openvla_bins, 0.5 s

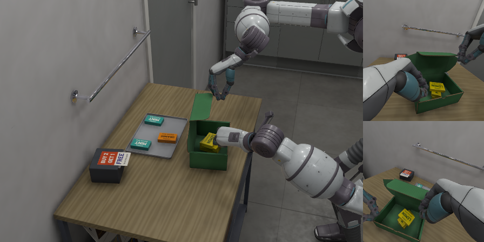R 154 -102 1668, -3 94 33, -99 -8 13, 0, tips 21 49 153, 30 64 155, 6 62 154. L 170 75 1573, 2 23 97, 98 17 -6, 0, tips 21 -50 153, 30 -65 155, 6 -63 154. Base. Camera 1128, -2 -81 -59

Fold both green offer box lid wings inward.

121 104 189 56 122 137 0 128 128 128 127 128 128 128 128 128 65 151 69 171 148 105 0 128 129 128 128 128 128 128 128 128 128 128 128
